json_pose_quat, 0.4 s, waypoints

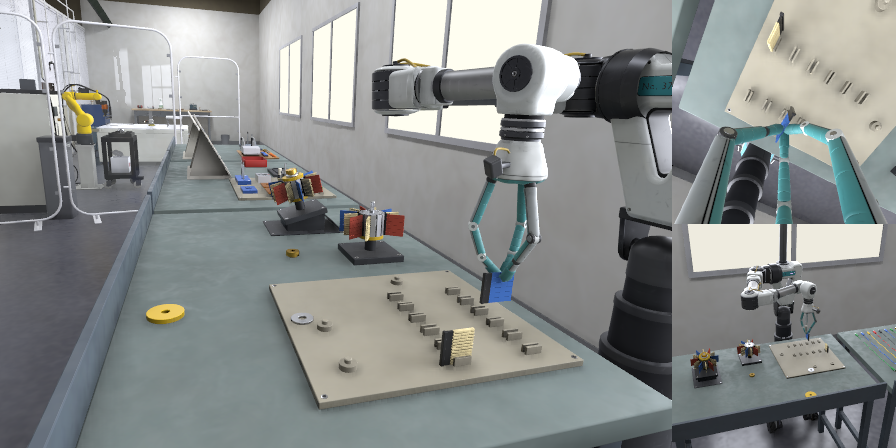R 386 0 937, 0 0 -100, -10 -100 0, 0, tips 0 -7 199, 4 3 199, -4 3 199. Base. Camera 884 510 1179, -38 -89 -25, -92 38 4
{"arm": {"position": [0.386, 0.000, 0.937], "rotation": [0.001, 0.999, -0.049, 0.001], "gripper": 0.000, "thumb": [0.000, -0.007, 0.199], "index": [0.004, 0.003, 0.199], "middle": [-0.004, 0.003, 0.199]}, "base": [0.000, 0.000, 0.000]}

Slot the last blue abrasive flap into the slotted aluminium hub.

{"arm": {"position": [0.398, -0.075, 1.019], "rotation": [0.000, 0.976, -0.219, 0.001], "gripper": 0.015, "thumb": [0.000, 0.008, 0.193], "index": [-0.014, -0.009, 0.189], "middle": [0.014, -0.009, 0.189]}}
